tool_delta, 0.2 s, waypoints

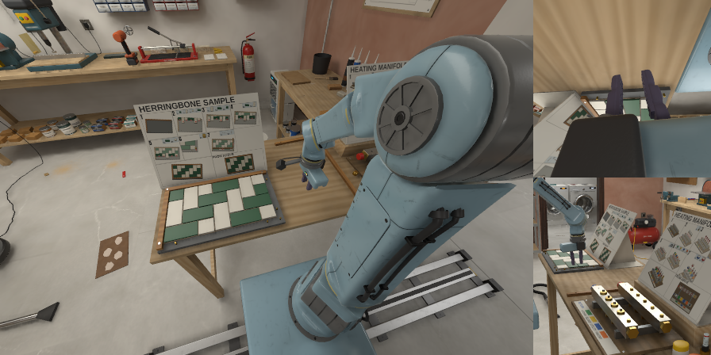R 132 451 406, -1 100 6, 31 6 -95, 25. Base. Head -15 47. Camera 533, 0 73 68, 100 0 0

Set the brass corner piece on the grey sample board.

R559492503498500496500 B500500500
